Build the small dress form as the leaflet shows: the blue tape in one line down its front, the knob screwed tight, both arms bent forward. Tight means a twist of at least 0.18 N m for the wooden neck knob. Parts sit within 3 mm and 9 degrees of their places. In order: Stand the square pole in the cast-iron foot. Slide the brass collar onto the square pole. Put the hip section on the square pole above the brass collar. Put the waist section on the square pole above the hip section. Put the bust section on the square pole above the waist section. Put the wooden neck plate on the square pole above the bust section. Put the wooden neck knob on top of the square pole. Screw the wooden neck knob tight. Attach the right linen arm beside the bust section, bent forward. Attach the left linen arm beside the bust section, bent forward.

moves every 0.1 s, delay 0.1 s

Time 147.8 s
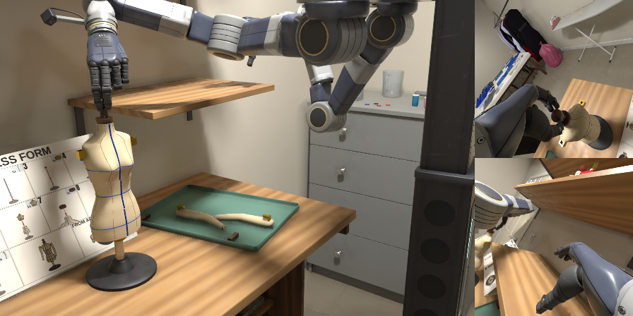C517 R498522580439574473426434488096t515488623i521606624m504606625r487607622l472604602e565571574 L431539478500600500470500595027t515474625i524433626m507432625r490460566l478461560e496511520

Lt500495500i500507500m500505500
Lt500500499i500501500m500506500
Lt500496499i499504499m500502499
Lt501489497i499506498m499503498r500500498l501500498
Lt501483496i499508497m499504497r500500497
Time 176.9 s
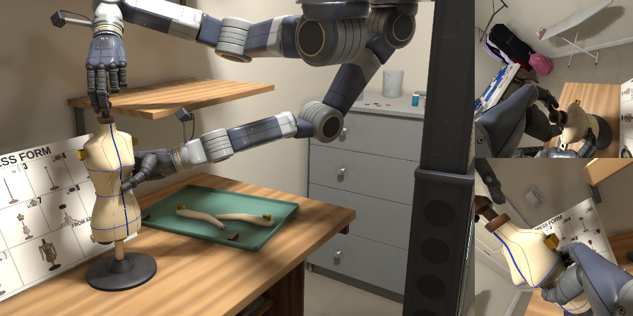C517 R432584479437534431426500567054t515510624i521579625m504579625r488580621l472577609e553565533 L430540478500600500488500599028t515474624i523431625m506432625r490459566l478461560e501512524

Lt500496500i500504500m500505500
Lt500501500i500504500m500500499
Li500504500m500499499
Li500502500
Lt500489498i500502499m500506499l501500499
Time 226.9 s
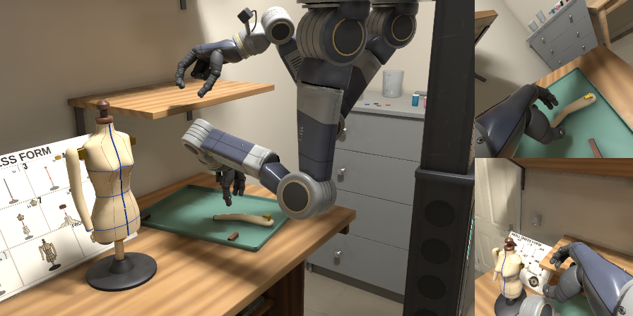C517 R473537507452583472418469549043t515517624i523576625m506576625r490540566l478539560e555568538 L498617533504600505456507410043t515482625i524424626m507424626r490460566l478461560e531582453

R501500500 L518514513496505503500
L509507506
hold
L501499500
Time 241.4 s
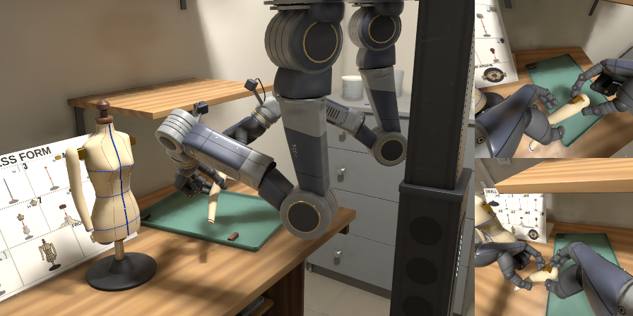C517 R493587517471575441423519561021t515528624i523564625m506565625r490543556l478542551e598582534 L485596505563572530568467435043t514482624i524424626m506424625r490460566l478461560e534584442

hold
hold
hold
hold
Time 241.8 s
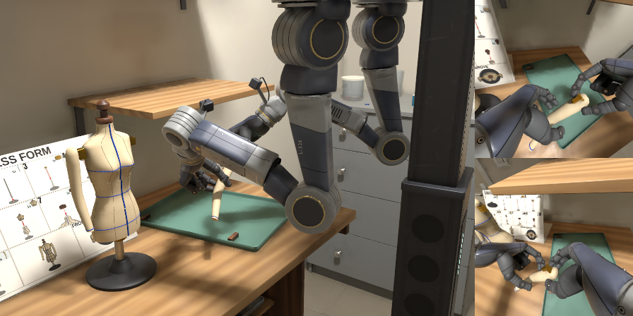C517 R493587518471575441423519561021t515528624i523564625m506565625r490543556l478542551e597583534 L486596506563572529568466435043t514482624i524424626m506424625r490460566l478461560e534584442

hold
hold
Rt502514496m500492497
L497496498
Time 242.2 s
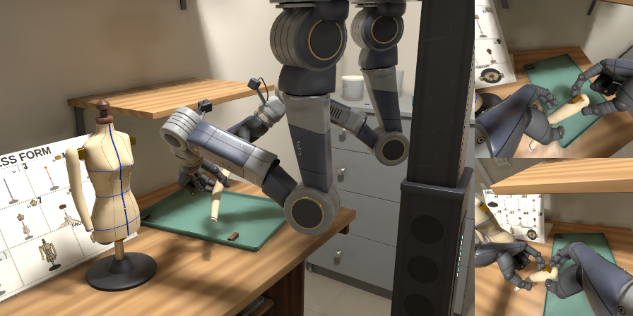C517 R493587518471575441423518561021t515528624i523564625m506565625r490543556l478542551e598583534 L486596506563572529568466435043t514482624i524424626m506424625r490460566l478461560e534584442

L490488495
L484481490500499501500
L482476483501498503500
R498497496502500499500 L483474475503496506500
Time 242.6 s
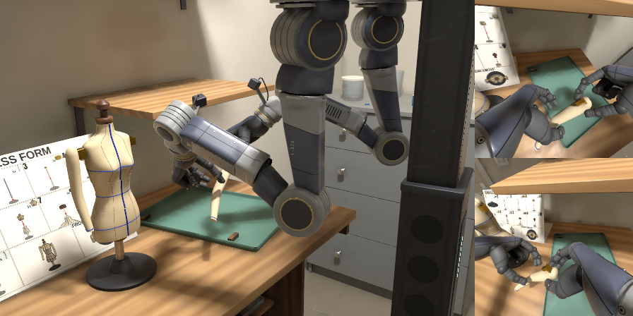C517 R493587518471575441423519561021t515528624i523564625m506565625r490543556l478542551e598583534 L481590503562573530569467436043t514482624i524424626m506424625r490460566l478461560e525583438

R493492490505499497500 L488476466504493509500
R486485482509498495500 L491480461504491512500
R479480476513498494500 L490481460505490513500
R475477472516498493500 L487482460505490513500
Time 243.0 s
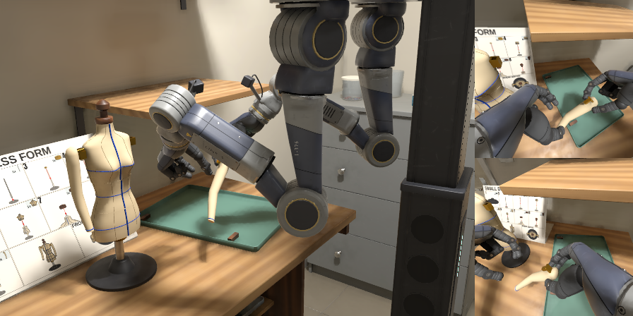C517 R489583512476582448423516561021t515528624i523564625m506565625r490543556l478542551e580583533 L475581488546579541580483443043t514482624i524424626m506424625r490460566l478461560e532584442

R474475471516498492500 L486483461504491513500
R474474471516498491500 L486483461504491514500
R475474472516498491500 L485483462504490514500
R476473473516498492500 L485483463504490513500
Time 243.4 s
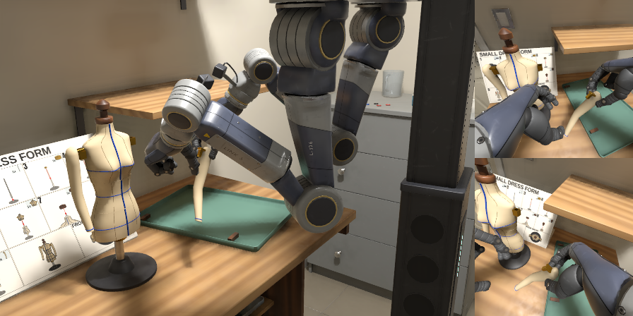C517 R478573500488595470422510562021t515528624i523564625m506565625r490543556l478542551e551575524 L467573471521583551590504456043t514482624i524424626m506424625r490460566l478461560e534584445

R476473474516497492500 L485483463504490513500
R475474477516497492500 L485483463504490514500
R473474482516498493500 L485483464504490514500
R470475489516498493500 L485483465504490513500
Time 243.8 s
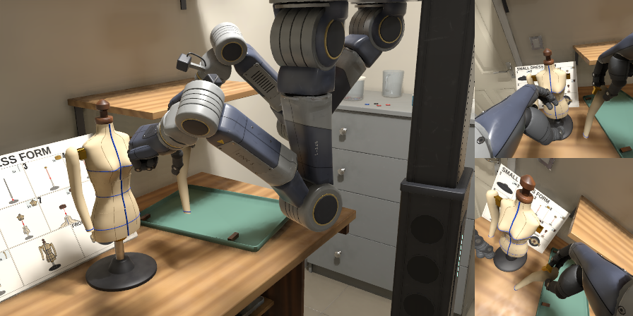C517 R467562490501600495421503561021t515528624i523564625m506565625r490543556l478542551e532557513 L460566454495582557592525471043t514482624i524424626m506424625r490460566l478461560e532584445

R467479496514498493500 L484484466504490513500
R466485504510498495500 L484484467504490514500
R469493512506499497500 L485485468504490513500
R474500516503499499500 L487486473504492511500
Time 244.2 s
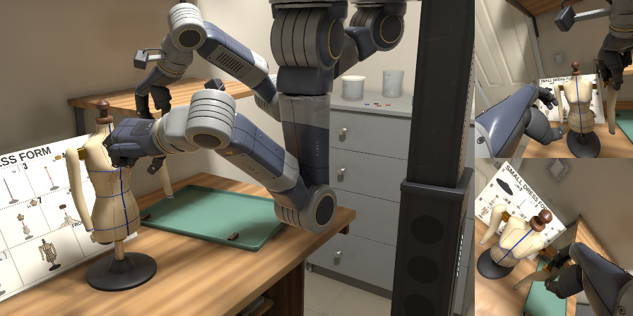C517 R452554489510598515420499560021t515528624i523564625m506565625r490543556l478542551e522540509 L451558439470575559588545487043t514482624i524424626m506424625r490460566l478461560e530584442

R480504513 L489489481503494509500
R487505508 L493494489502496506500
R495503504 L498497495
R500500501t500514496 L501498499500499501500
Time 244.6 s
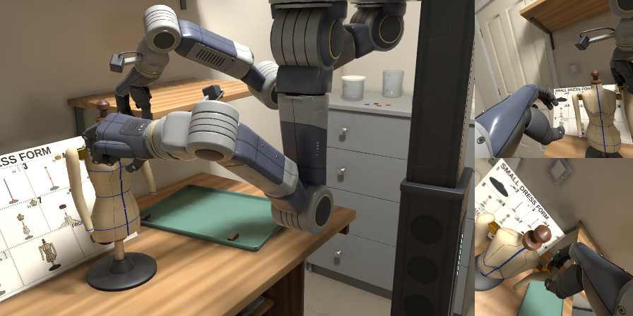C517 R444555494510598517419499559021t515528624i523564625m506565625r490543556l478542551e520537510 L446555431457569559583555495043t514482624i524424626m506424625r490460566l478461560e529584441

hold
hold
hold
hold
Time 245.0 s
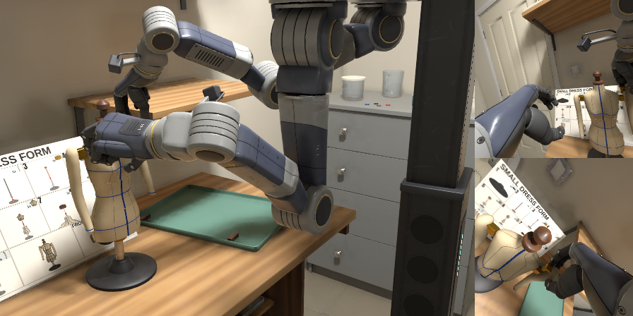C517 R444555494510598517419498559021t515528624i523564625m506565625r490543556l478542551e520537510 L446554431457569558583556496043t514482624i524424626m506424625r490460566l478461560e529584441

hold
R502499501
L502499501
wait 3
R501500500502501499500
R500502500503501498500
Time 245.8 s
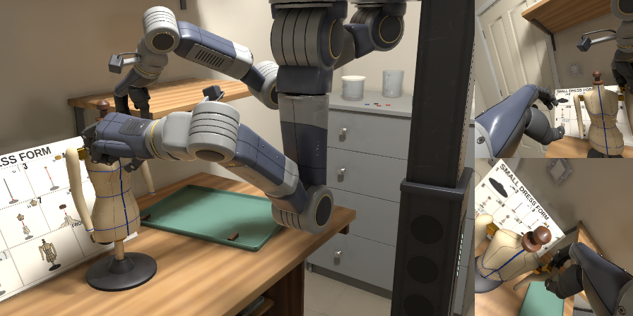C517 R444555494510598516419498559021t515528624i523564625m506565625r490543556l478542551e520537510 L446554431457569558583556496043t514482624i524424626m506424625r490460566l478461560e529584442

R500504499502500498500 L502500500
R501506500
R502506500
R502505501
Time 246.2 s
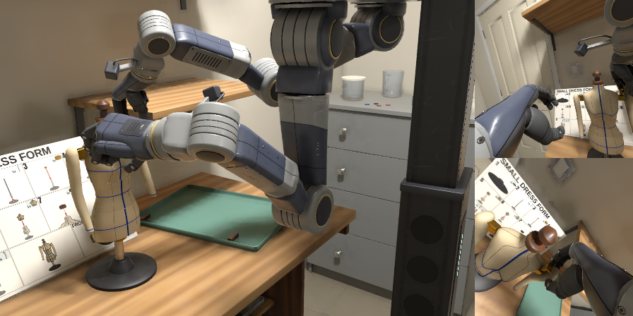C517 R443557494513597519420499559021t515528624i523564625m506565625r490543556l478542551e520536509 L447555431457569558583556496043t514482624i524424626m506424625r490460566l478461560e529584442

hold
hold
hold
R502503500
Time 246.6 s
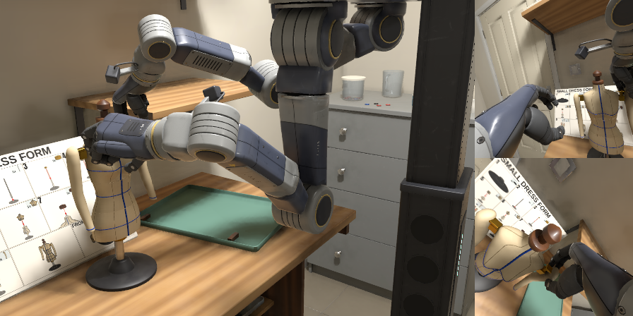C517 R443559494512597519420498559021t515528624i523564625m506565625r490543556l478542551e520537509 L447555431457569558583556496043t514482624i524424626m506424625r490460566l478461560e529584442

R502506500
R502506500
R502505500
hold
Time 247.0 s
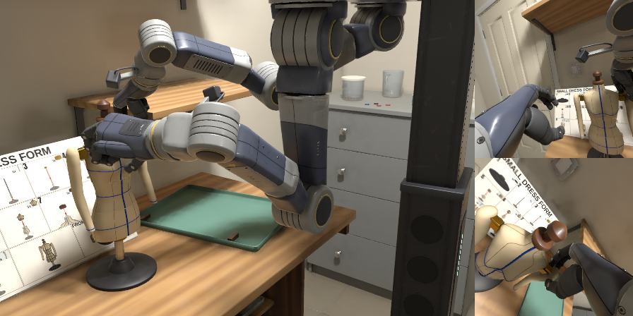C517 R443562494513597519420499559021t515528624i523564625m506565625r490543556l478542551e521538509 L447555431457569558583556496043t514482624i524424626m506424625r490460566l478461560e529584442

hold
R501500501
hold
hold
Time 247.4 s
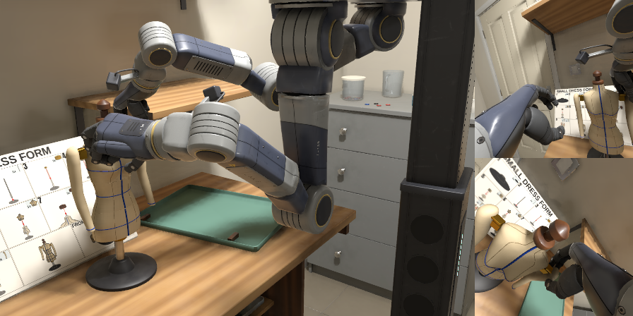C517 R443562494512597519420498559021t515528624i523563625m506565625r490543556l478542551e521538509 L447555431457569558583556496043t514482624i524424626m506424625r490460566l478461560e529584442

hold
Rt500507498i499497499m500496498
Rt501500500i500499500m500499500
Rt500499500i500502500m500502500
Rt500498500i500503500m500503500
Rt500497500i500504500m500504500
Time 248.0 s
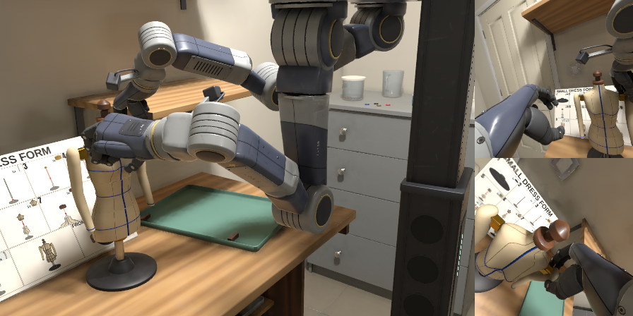C517 R443562494512597519420498559025t515526624i523565625m506566625r490543556l478542551e521538509 L447555431457569558583556496043t514482624i524424626m506424625r490460566l478461560e529584442

Rt500492500i500509500m500508500r500499502l500499501
Ri500509500m500509500r501496504l501497503
R502499500m500506500r500499505l501498505
Ri500503501r500499503
